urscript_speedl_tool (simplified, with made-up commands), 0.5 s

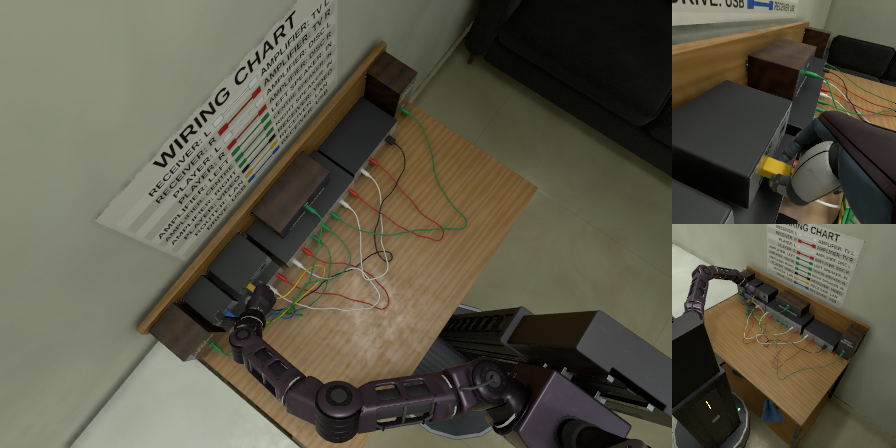R -226 1118 101, -39 87 31, 61 0 79, 2, tips 10 30 103, 13 52 105, 6 37 54, -8 33 49, -18 33 44. Base. Camera 1240, 0 97 24, 100 0 0

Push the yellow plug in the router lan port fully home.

speedl(in_tool([-0.005, 0.004, -0.003, 0.00, 0.00, 0.00]), a=5)
rq_move(225)
set_thumb([-0.014, -0.059, 0.022])
set_index([-0.013, 0.068, 0.027])
set_middle([0.000, 0.000, 0.003])
set_ring([0.000, 0.000, 0.000])
set_little([0.000, -0.002, 0.002])
set_base([0.000, 0.000, 0.000])
